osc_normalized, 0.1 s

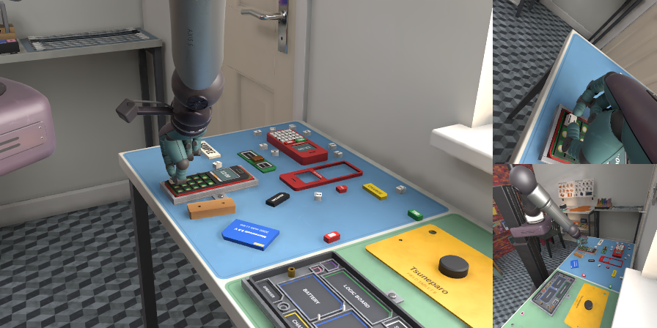R 400 -52 18, 0 0 -100, 57 82 0, 3, tips 18 33 106, 18 59 108, 7 45 63, -10 43 56, -22 42 51. Base. Camera -260 -647 450, 76 51 -41, 56 -83 0

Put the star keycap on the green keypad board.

[0.000, 0.000, 0.000, 0.000, 0.000, 0.000, 0.84, 0.000, -0.006, 0.000, 0.000, 0.000, 0.000, 0.000, 0.000, 0.000, 0.000, 0.000, 0.000, 0.000, 0.000, 0.000, 0.000, 0.000, 0.000]
